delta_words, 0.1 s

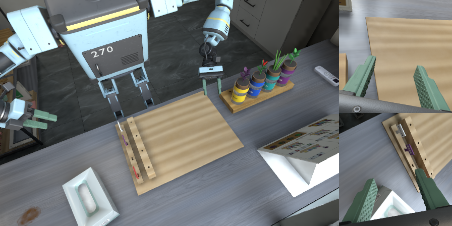R -463 557 383, 53 81 23, 82 -56 9, 56. L 153 737 640, 4 46 -89, -100 -1 -5, 56. Base. Camera 841, -6 81 58, 100 7 0

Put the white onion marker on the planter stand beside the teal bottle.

R right 0 L left 37 down 2 near 39 cw 6
